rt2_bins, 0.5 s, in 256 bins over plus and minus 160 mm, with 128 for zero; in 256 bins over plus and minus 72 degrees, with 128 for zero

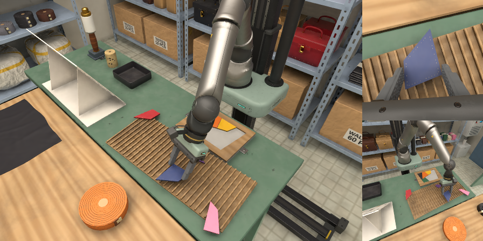R 640 205 810, 45 -6 -89, -14 -99 0, 61. Base. Camera 959 547 1481, -50 -51 -70, -70 71 -2

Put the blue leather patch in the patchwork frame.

0 86 125 132 128 128 205 124 128 128 128
